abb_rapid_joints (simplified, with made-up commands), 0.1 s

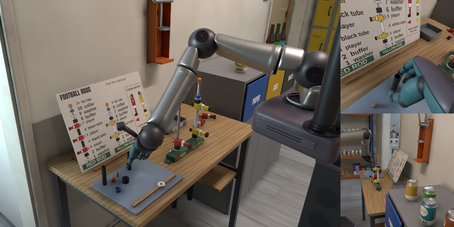R joints -30 83 40 82 69 -72 -1, 480 393 34, 32 29 -90, 67 -74 0, 18, tips 15 24 124, 15 70 126, 6 43 74, -10 40 66, -21 39 59. Torso joints 722. Base. Camera -320 894 652, 69 -60 -41, -64 -77 4
MoveAbsJ [-29.6,82.8,39.9,81.6,69.2,-71.6,-0.8], v10, fine, tool0;
g_MoveTo 18.1;
Set_thumb [14.9,23.6,124.1];
Set_index [15.0,70.2,125.7];
Set_middle [6.0,43.3,74.2];
Set_ring [-9.5,40.0,65.9];
Set_little [-20.9,39.3,59.1];
Set_torso [721.7];
Set_base [0.0,0.0,0.0];

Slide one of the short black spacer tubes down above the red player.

MoveAbsJ [-29.7,82.9,39.9,81.5,69.1,-71.6,-0.7], v10, fine, tool0;
g_MoveTo 16.4;
Set_thumb [14.8,25.6,124.1];
Set_index [15.0,67.0,125.2];
Set_middle [5.7,43.6,74.0];
Set_ring [-9.6,39.9,65.5];
Set_little [-20.7,39.4,59.2];
Set_base [0.0,-0.1,0.0];
